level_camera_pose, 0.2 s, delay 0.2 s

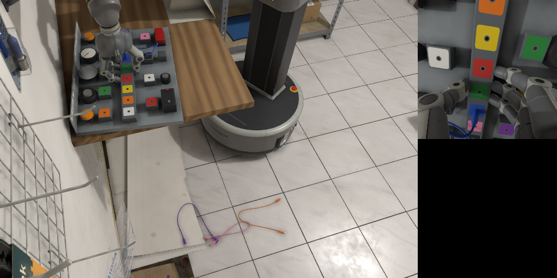R -272 901 912, 3 100 2, -96 4 -26, 37, tips 0 -44 177, 30 20 175, 0 16 175, -30 14 174. Base. Camera 1806, 3 82 57, 100 -3 0
R432725478503600502404504474037t500500500i500500500m500500500r500500500 B500500500

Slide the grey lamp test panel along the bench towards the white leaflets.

R428727480504600503405504470022t500550481i500488496m500490496r500494498
